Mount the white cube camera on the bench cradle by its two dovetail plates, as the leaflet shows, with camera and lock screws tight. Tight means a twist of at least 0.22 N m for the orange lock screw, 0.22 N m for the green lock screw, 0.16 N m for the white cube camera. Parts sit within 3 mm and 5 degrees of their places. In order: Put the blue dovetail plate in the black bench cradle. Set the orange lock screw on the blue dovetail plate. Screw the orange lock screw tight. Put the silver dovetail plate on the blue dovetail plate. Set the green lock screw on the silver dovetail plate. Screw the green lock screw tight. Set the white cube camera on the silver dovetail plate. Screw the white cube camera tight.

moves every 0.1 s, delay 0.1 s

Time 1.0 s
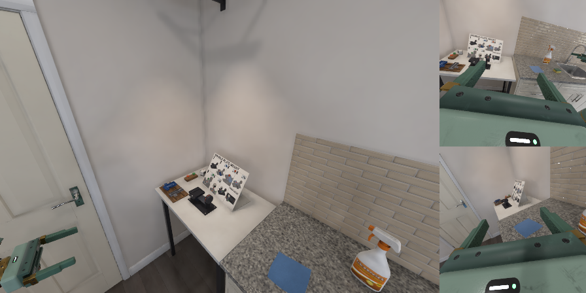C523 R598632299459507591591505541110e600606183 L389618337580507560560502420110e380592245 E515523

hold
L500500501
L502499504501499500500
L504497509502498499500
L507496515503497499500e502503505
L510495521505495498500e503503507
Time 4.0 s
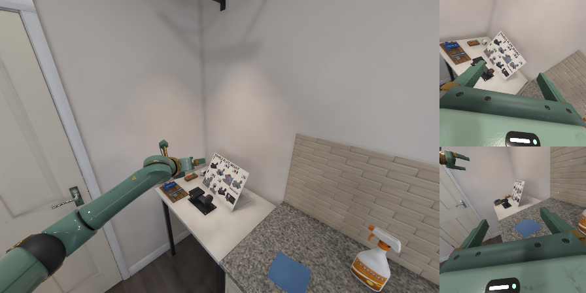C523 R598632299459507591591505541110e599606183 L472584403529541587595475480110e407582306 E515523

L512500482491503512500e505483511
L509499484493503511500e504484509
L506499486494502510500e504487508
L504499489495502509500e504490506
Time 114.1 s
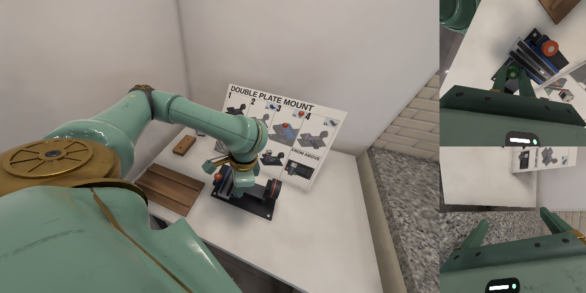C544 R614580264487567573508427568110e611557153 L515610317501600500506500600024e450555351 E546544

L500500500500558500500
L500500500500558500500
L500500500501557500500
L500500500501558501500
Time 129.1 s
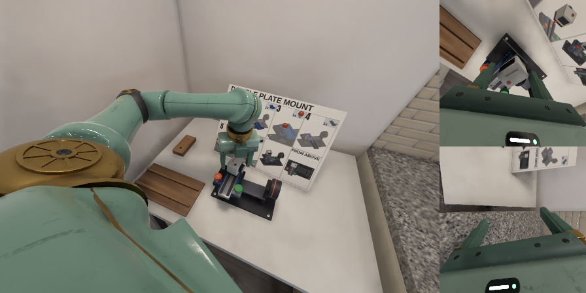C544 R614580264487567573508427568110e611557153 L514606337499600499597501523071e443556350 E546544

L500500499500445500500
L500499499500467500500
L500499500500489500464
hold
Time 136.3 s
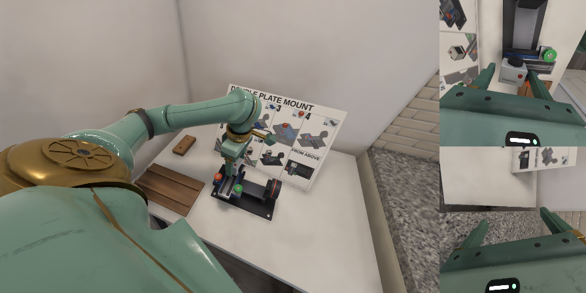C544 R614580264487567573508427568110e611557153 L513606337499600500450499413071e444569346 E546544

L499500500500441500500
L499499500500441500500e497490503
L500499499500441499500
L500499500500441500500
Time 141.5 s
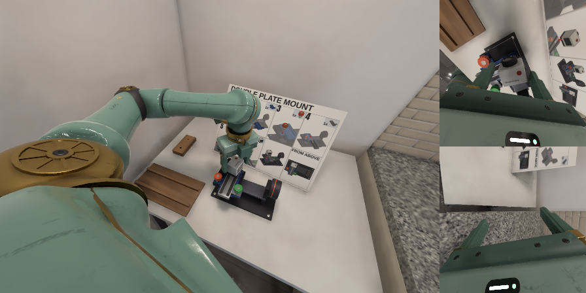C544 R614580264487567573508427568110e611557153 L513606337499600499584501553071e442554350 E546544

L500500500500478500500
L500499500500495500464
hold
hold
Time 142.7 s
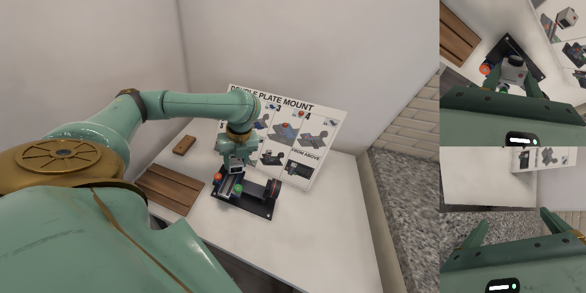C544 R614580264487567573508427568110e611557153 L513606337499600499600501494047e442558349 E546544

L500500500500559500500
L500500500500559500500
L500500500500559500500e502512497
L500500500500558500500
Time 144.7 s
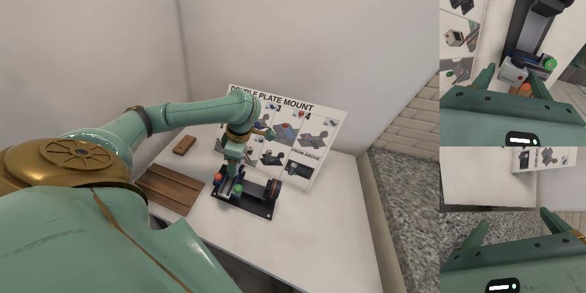C544 R614580264487567573508427568110e611557153 L513606337499600499478499403071e444566347 E546544

L500499500500442500500
L500499500500440500500
L500499500500441500500
L500500500500442500500
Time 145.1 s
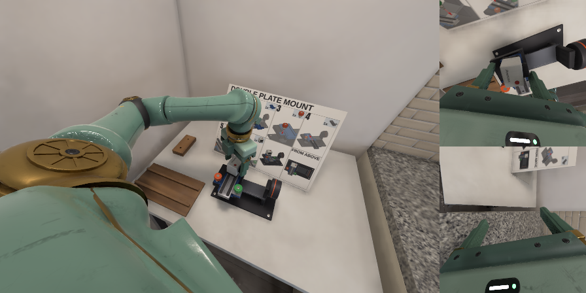C544 R614580264487567573508427568110e611557153 L513606337499600499563500422071e443561348 E546544

L500500500501442500500
L499499500501441500500
L499499499500441500500e499495501
L500499499500442500500
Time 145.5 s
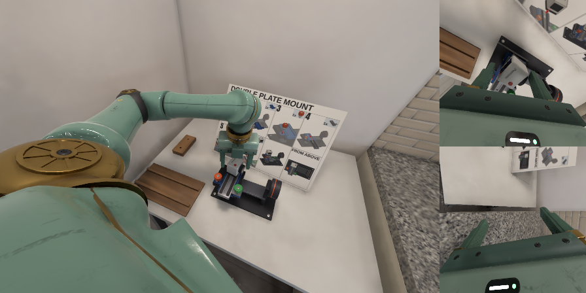C544 R614580264487567573508427568110e611557153 L513606337499600500599501512071e442556349 E546544

L500500500500442500500
L500500500500445500500
L500499500500466500500
L500499500500488500464
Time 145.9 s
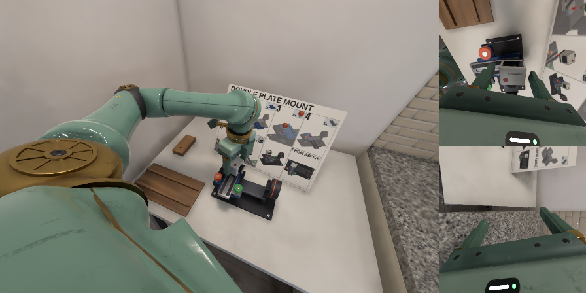C544 R614580264487567573508427568110e611557153 L513606337499600499565501576071e442554350 E546544

hold
hold
hold
L500500500500505500500
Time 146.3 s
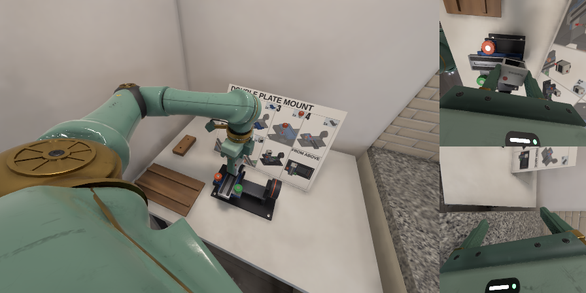C544 R614580264487567573508427568110e611557153 L514606337499600499556501583047e442553350 E546544

L499500500500525500500
L499500500500547500500
L499500500500557500500
L500500500500559500500
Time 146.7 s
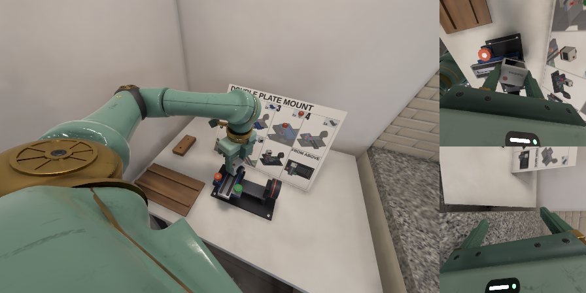C544 R614580264487567573508427568110e611557153 L513606337499600499582501557047e442555350 E546544

L500500500500559500500
L500500500499559500500
L500500500499559500500
L500500500500560500500e502512497
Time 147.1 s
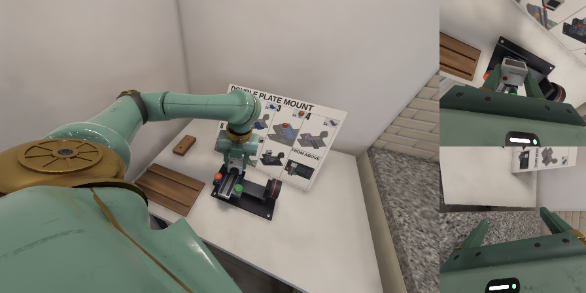C544 R614580264487567573508427568110e611557153 L514606337499600500596501472047e442558349 E546544

L500500500500559501500
L500500500500559501500
L500500500500558501500
L500500500500559501500e503513496
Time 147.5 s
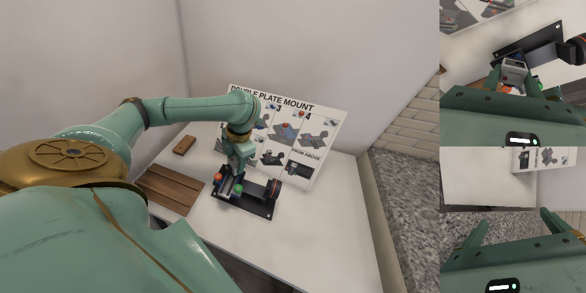C544 R614580264487567573508427568110e611557153 L514606337500600499537500407047e443562348 E546544

L500500500500559501500
L500500500500555501500
L500500499500534501500
L500500499500512501524
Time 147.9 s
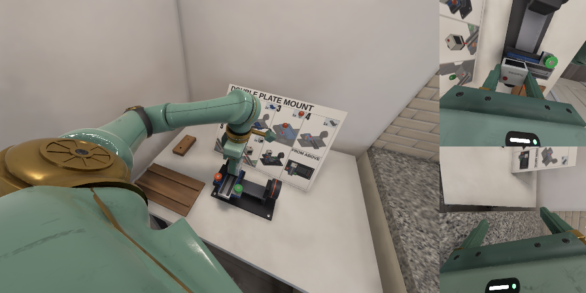C544 R614580264487567573508427568110e611557153 L514606337500600499453499412047e444568346 E546544

hold
hold
hold
L499499500500496500500
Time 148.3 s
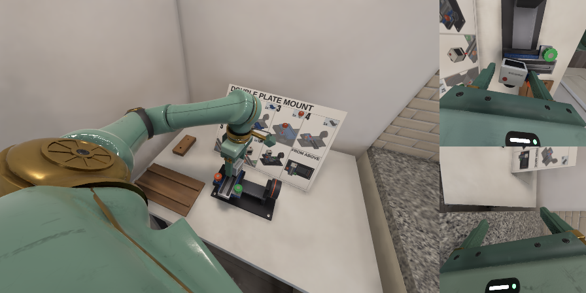C544 R614580264487567573508427568110e611557153 L514606337499600499444499417071e444568346 E546544

L499499500500475500500
L500500500500453500500
L500500500500443500500e498491503
L499499500501441500500
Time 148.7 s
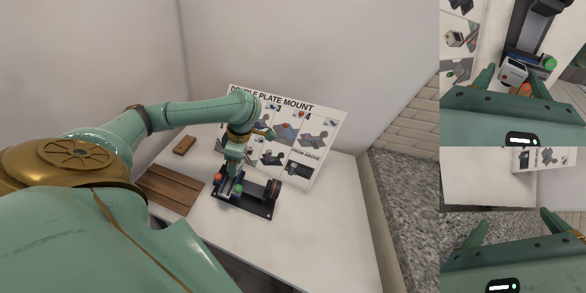C544 R614580264487567573508427568110e611557153 L514606337499600499477499403071e444566347 E546544

L500499499501441500500
L500500500500441500500
L500500500500441499500
L500499500500441500500
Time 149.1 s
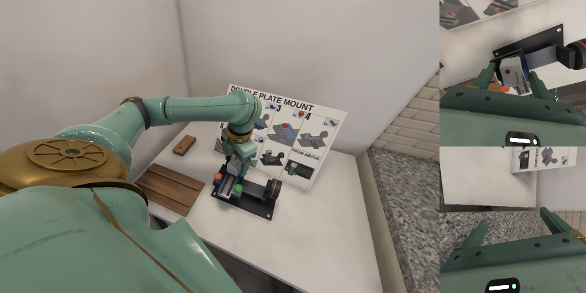C544 R614580264487567573508427568110e611557153 L513606337499600499562500422071e443561348 E546544

L499499500500441500500
L499499500500442500500
L500499499500442500500
L500500499500441500500
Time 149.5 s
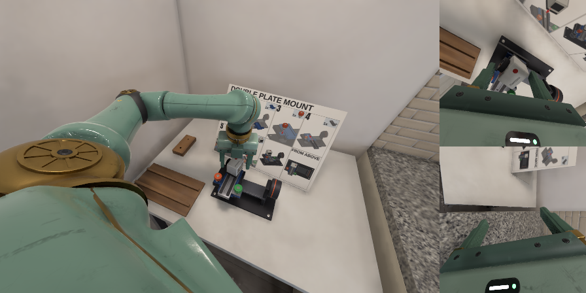C544 R614580264487567573508427568110e611557153 L513606337499600499600501500071e442557349 E546544

L500500500500442500500
L500499500500446500500
L500499500500466500500
L499500500500488500464
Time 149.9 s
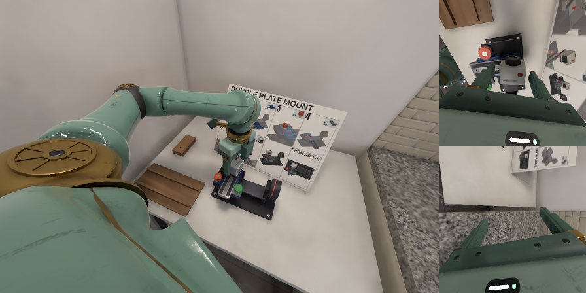C544 R614580264487567573508427568110e611557153 L514606337499600499565501576071e442553350 E546544

L499500500
hold
hold
L500499500500504500500
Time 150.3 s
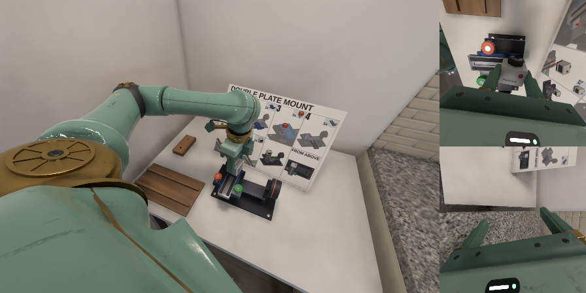C544 R614580264487567573508427568110e611557153 L513606337499600499556501583047e442553350 E546544

L500499500500521500500
L500499500500539500500e501508499
L500499500500547500500
L500499500500550500500
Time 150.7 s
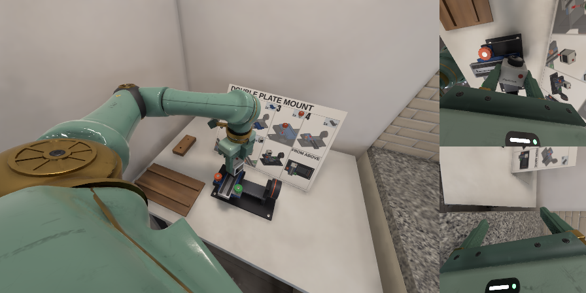C544 R614580264487567573508427568110e611557153 L513606337499600499578501562047e442554350 E546544

L500500500500550500500
L500500500500547500500
L500500500500537500500
L500499500500527500500
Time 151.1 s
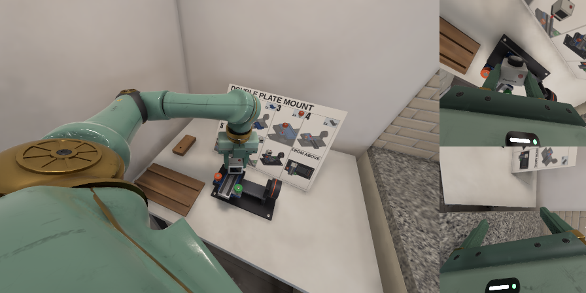C544 R614579264487567573508427568110e611557153 L513606337499600499599500486047e442558349 E546544

L500499500500519500500
L500499500500514500500
L499499500500510500500
L499499500500507500500
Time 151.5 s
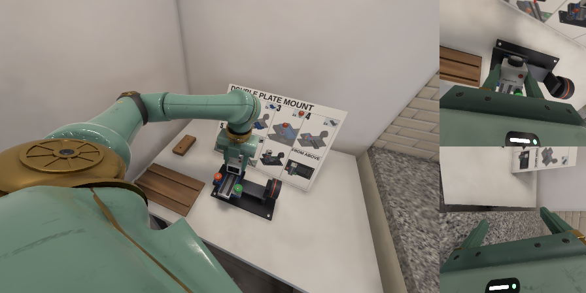C544 R614579264487567573508427568110e611557153 L513606337499600499593500462047e442558349 E546544

L500499500500504500500
L500499499500504500500
hold
hold
hold
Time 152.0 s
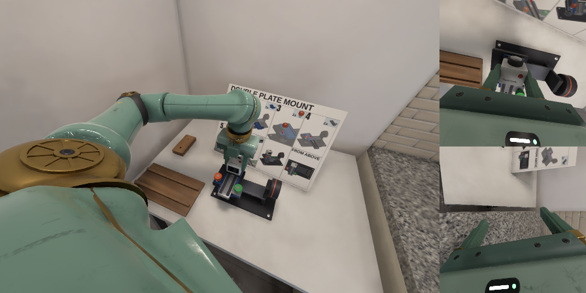C544 R614580264487567573508427568110e611557153 L513606337499600499591500458047e442558349 E546544

hold
L499499499
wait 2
L499499499500502500518
L499498498500500500500
hold
L500498500
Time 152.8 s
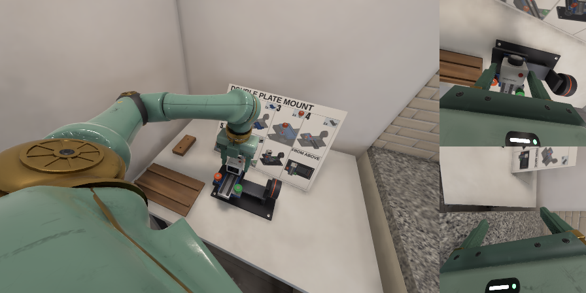C544 R614579264487567573508427568110e611557153 L513606336499600499591500459065e442558349 E546544

L500489500
L500479500
L502473500501501498500
L507472499503503495500
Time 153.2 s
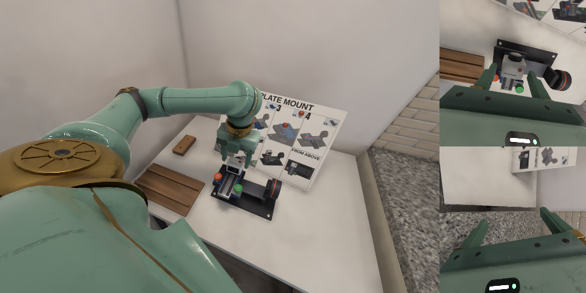C544 R614580264487567573508427568110e611557153 L513600337500600499591500458065e443556350 E546544

L520471499508506490500
L533470498513509486500
L542471496516510483500e525506502
L547472496517511482500
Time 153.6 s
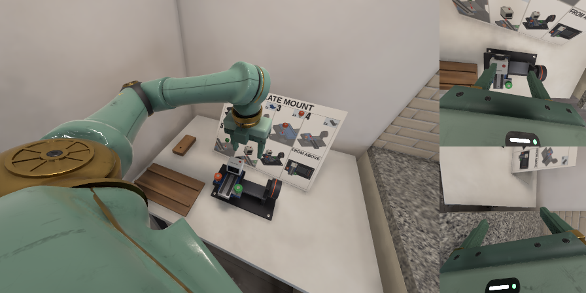C544 R614580264487567573508427568110e611557153 L527586336521596516584491446065e450553351 E546544

L543475496515509484500
L535477496512506488500
L520485498507503493500
hold
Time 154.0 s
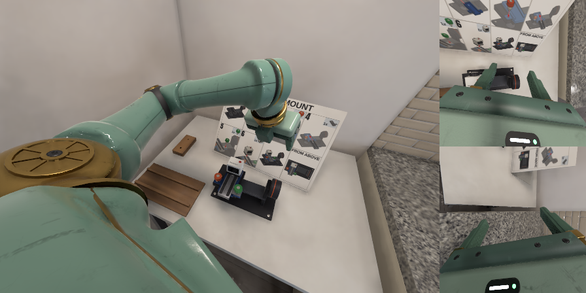C544 R614580264487567573508427568110e611557153 L542577335539587529576487436065e461555352 E546544

hold
hold
hold
hold
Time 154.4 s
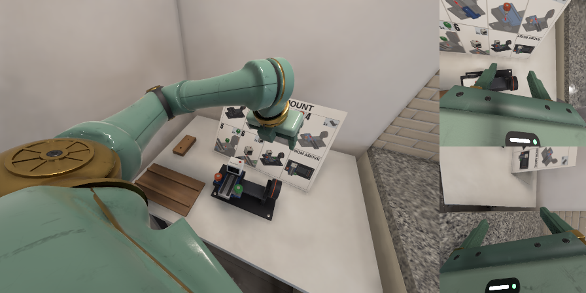C544 R614580264487567573508427568110e611557153 L542577335540587529576486436065e461555351 E546544

L500500500
L500501501
hold
hold
hold
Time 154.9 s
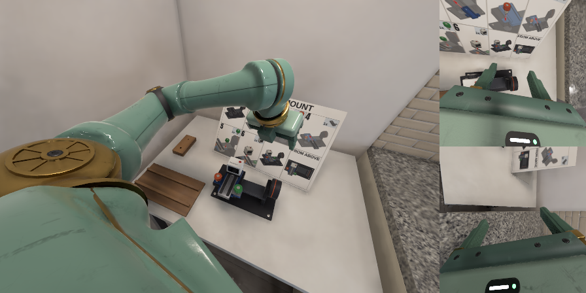C544 R614580264487567573508427568110e611557153 L542577335540587529576486436065e461556351 E546544

hold
hold
hold
hold
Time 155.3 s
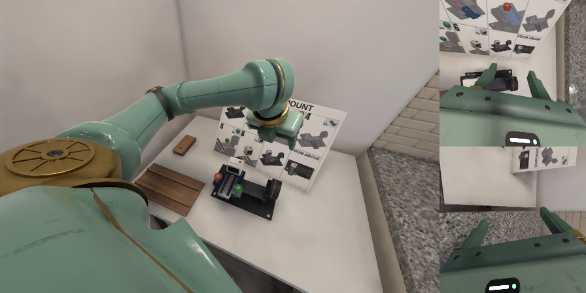C544 R614580264487567573508427568110e611557153 L542577335540587529576486436065e461556351 E546544

hold
hold
hold
hold
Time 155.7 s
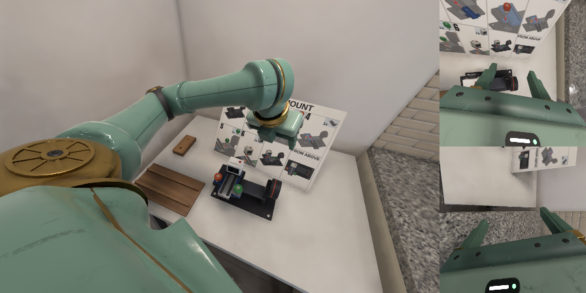C544 R614580264487567573508427568110e611557153 L542577335540587529576486436065e461556351 E546544

done
